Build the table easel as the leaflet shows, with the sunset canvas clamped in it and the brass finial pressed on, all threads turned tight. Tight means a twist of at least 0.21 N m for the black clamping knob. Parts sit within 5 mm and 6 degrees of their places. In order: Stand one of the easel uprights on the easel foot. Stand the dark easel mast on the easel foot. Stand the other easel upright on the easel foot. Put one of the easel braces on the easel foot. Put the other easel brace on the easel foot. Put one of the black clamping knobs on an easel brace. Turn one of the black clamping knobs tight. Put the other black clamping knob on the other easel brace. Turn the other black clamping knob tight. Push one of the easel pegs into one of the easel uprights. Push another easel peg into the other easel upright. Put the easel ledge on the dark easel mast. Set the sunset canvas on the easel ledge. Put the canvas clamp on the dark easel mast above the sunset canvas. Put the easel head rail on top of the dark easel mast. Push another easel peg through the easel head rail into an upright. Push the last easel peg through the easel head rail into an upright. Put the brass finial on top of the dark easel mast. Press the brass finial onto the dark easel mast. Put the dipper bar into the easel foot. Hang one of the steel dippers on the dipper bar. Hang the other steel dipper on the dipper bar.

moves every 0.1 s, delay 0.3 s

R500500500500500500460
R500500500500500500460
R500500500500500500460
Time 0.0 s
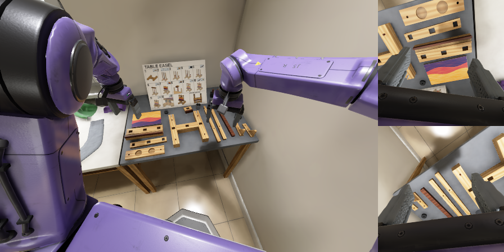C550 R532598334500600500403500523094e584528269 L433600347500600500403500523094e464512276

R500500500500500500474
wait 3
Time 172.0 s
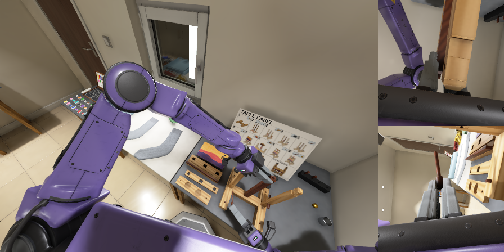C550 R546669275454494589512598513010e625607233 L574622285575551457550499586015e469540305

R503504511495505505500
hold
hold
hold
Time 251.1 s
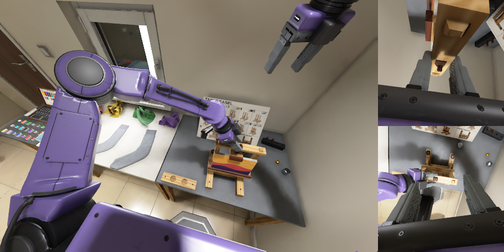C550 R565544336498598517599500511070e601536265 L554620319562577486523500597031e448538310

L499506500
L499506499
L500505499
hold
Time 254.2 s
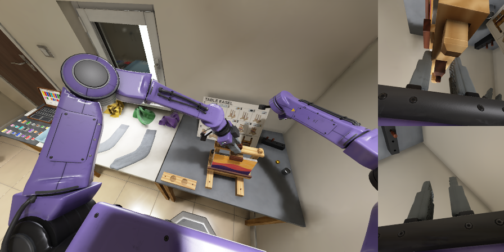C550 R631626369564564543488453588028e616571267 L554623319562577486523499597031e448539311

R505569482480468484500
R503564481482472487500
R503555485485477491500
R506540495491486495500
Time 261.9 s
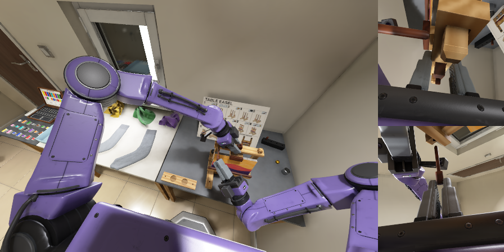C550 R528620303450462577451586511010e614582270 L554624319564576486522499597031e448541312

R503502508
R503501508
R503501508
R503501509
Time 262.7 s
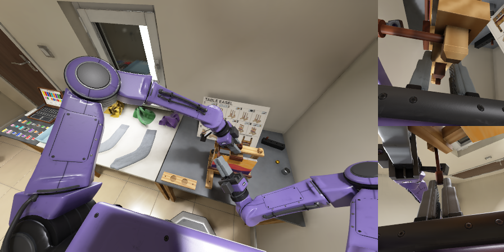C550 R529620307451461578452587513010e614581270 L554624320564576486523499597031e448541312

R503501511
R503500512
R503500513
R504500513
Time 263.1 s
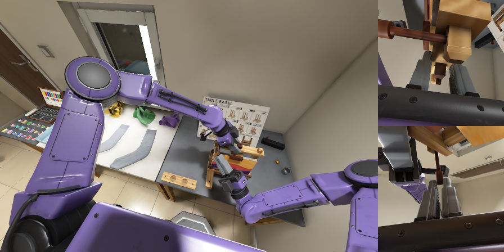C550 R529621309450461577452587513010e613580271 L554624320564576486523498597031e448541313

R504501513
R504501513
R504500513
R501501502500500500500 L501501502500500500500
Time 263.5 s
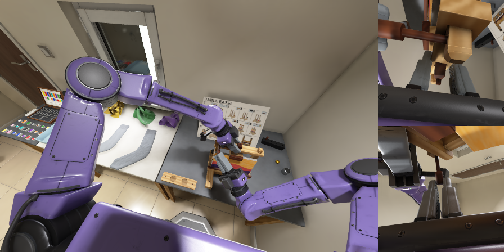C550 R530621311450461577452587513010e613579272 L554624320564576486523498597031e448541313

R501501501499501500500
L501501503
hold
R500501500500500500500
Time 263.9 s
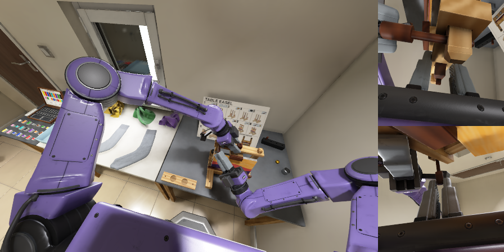C550 R530620311450461577452587513010e612579271 L554624320564576486523498597031e448541312

hold
hold
R500500500500501500500 L500503500
L500505499500500501500
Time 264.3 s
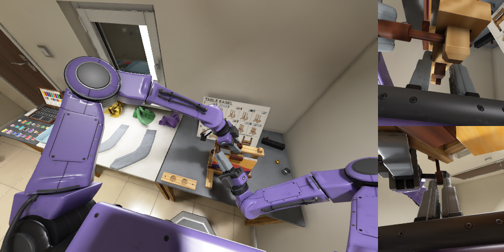C550 R530620311451461578452587513010e612579271 L554624320564576486523498597031e448541312

L499508498
L499511498499500502500
L499512498
hold
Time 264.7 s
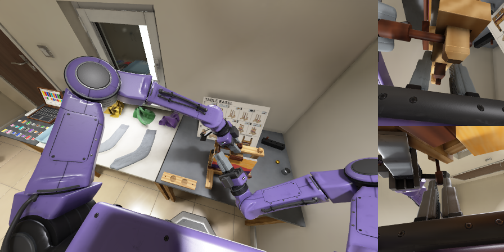C550 R530621311451461578452587513010e613579271 L554624320564576486523498597031e448541312

hold
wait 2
R501500503
R502500505
R502500508
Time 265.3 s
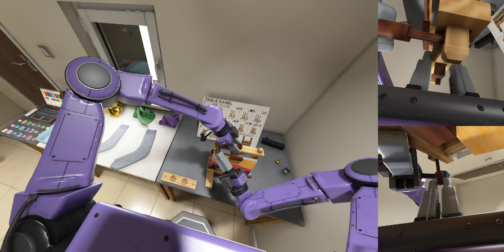C550 R530621311451461578452587513010e613579271 L554624320564576486523499597031e448541313

R503500510
R503500511500501501500
R504501512
R504501514
R504501514
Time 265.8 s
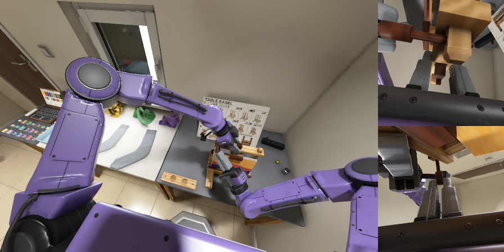C550 R530620312450461577452587513010e612579272 L554624320564576486523498597031e448542313

R504501514
R504501513
R504501513
R504501513
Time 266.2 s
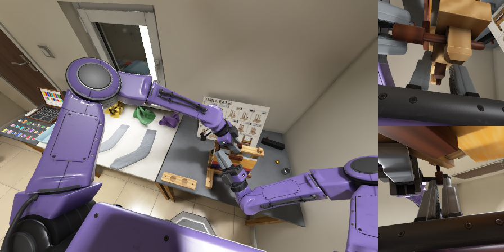C550 R531620315451460577451586513010e612578273 L554624320564576486523498597031e448542313

R504501513
R504501513
R504501512
R504501512
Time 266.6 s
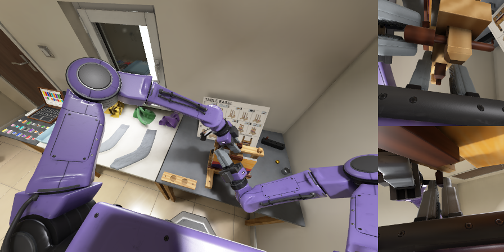C550 R531620317450460577451586513010e611577273 L554624320564576486524498597031e448542313

R504501512
R504501512
R504501512
R504501513
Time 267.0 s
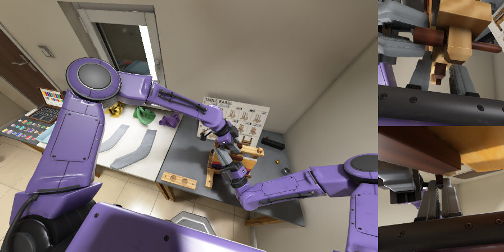C550 R531620318450460577451586513010e611577274 L554624320564576486524498597031e448542313

R501501503500501500500 L501501503500500500500
hold
hold
hold
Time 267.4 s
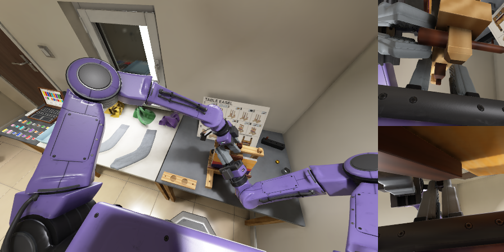C550 R532620319450460577451586513010e611576274 L554624320564576486524498597031e448542313

R500501501499500500500
hold
R500501501499500500516
hold
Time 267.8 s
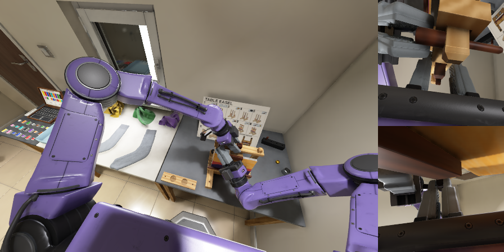C550 R532620318451460578451586514010e611577273 L554624320564576486523498597031e448541312

hold
hold
R504503495
R511509484
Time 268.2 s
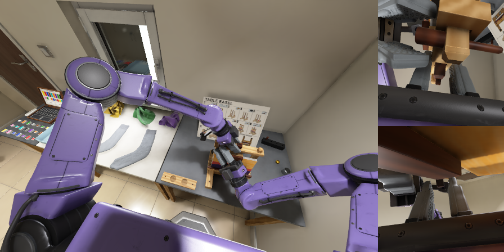C550 R531620318451461578451586513026e611576273 L554624320564576486523498597031e448541312

R522517473496497503500
R534526464489492508500
R544531460481487513500
R550533459474485516500e514482483 Le500500500
R555532466470489515500e507476489
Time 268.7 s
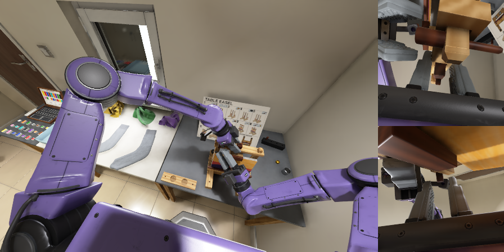C550 R537624311450462578450586509026e616578267 L554624320564576486523498597031e448541312

R561532478470496512500e501473497
R567532493472505506500e496475502
R571532508475514502500e490478510
R572532521477520501500e485484516
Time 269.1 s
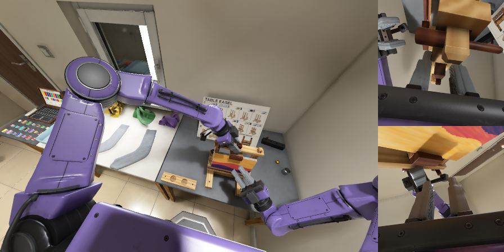C550 R555636297443479580436572474026e620570262 L554624320564576486523498597031e448541312

R569533531478524504500
R564534540479526509500
R557534548481527513500
R552532553484526514500
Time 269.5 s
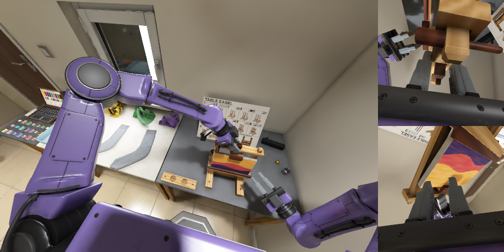C550 R581648300458504591428559464026e615565267 L554624320564576486523498597031e448541312

R550528555486524513500
R550525556487523511500e483502513
R552521557488522510500e490499507
R551518557488522511500e495498503
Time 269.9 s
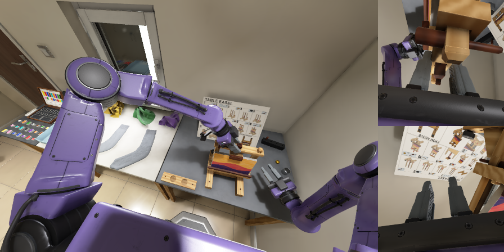C550 R602661317486521597411539478026e604566277 L554624320564576486523498597031e448541312

R549513558489523515500e498499501
R544510557490523518500
R537508553492521521500
R527508545494517518500
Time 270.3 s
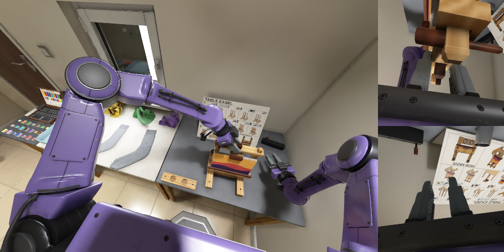C550 R621668338508535593403525499026e602567279 L554624320564576486523498597031e448541312

R516509535496510512500
R507508524498505505500
R502505512
R500502505
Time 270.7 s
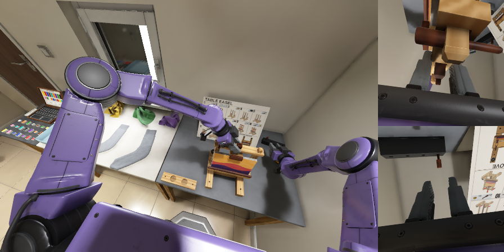C550 R633672356520547586402502521026e603571279 L554624320564576486523498597031e448541312

R500500502
hold
hold
hold
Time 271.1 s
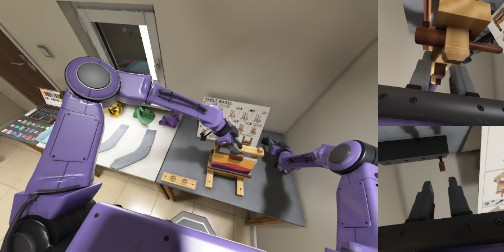C550 R635673360521548585403500524026e602573279 L554624320564576486523498597031e448541312

hold
R499500500
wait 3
R502505511
R504510521
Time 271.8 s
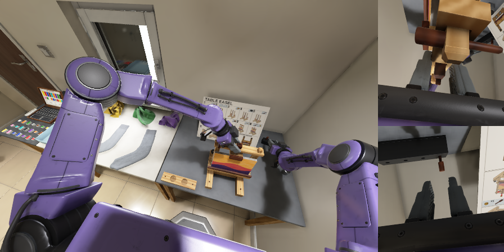C550 R634673360521548585403500523026e602573279 L554624320564576486523498597031e448541312

R506514530501499500500
R507515532
R506513529
R504510522
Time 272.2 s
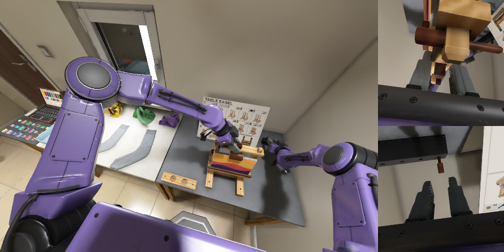C550 R635676366520548585403500523026e601579280 L554624320564576486523498597031e448541312

R502506512
R501503505
hold
hold
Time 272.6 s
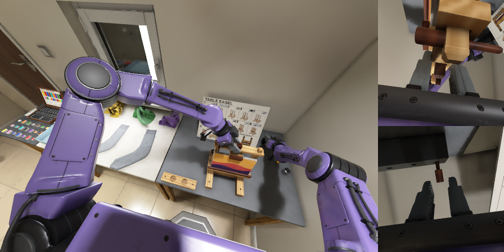C550 R637680375520547586403500523026e599591280 L554624320564576486523499597031e448541312

R500501500500500500474 L500504500500500501500
R500499501 L500507499
R501488501 L499510498500500502500
R501474501500499499500 L499512497
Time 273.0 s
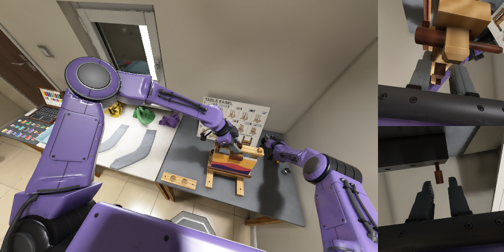C550 R637680375520547586403500523011e599591280 L554624320564576486523499597031e448541312

R498460496501497497500
R492456488502493493500
R480466472506485485500
R468480456509478478500e501465497
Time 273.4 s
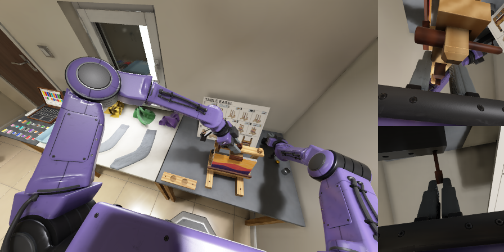C550 R637672375519546586402501521010e600582281 L554624320564576486523498597031e448541313

R457486447510472473500e500474497
R452482447510470472500
R449477449509468472500
R450475449508468474500
